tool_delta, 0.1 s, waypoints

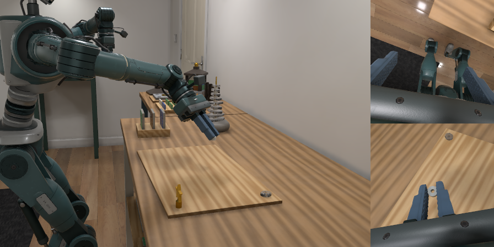R 81 270 931, 59 71 -39, -54 -1 -84, 15. L -336 136 1519, 0 100 0, 40 0 -92, 110. Base. Camera 387, 0 25 97, 100 -2 0

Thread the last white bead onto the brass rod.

R496405452521500479485 L500500500500500500500 B500500500
